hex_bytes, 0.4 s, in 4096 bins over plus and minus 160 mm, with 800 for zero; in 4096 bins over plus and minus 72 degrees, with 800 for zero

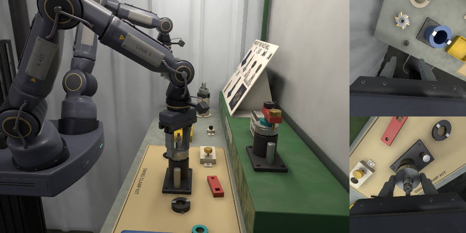R 11 346 753, 0 100 0, -66 0 -75, 58. L -48 235 1342, 0 100 0, 30 0 -95, 53. Base. Camera 442, 0 31 95, 100 0 0

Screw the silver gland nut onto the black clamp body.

7FC8058027FC7F9D3C9138047FD80280080080084C800800800
